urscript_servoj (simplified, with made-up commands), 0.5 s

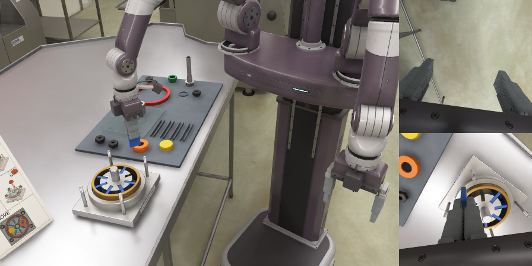R joints 16 31 32 88 0 30 8, 452 -300 988, 0 0 -100, 41 91 0, 7. L joints 21 26 27 108 0 19 -21, 380 312 991, 0 0 -100, 0 100 0, 94. Torso joints 828. Base. Camera 1077 448 1630, -65 -52 -56, -61 80 -3
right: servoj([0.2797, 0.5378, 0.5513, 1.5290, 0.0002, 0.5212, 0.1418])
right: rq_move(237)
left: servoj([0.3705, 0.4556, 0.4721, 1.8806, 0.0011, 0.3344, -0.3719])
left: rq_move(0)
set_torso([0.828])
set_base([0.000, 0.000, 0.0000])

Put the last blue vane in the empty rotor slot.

right: servoj([0.2869, 0.5142, 0.5610, 1.5536, 0.0052, 0.5054, 0.1306])
right: rq_move(255)
left: servoj([0.3752, 0.4358, 0.4786, 1.9033, 0.0051, 0.3200, -0.3803])
set_base([0.052, 0.019, -0.0015])
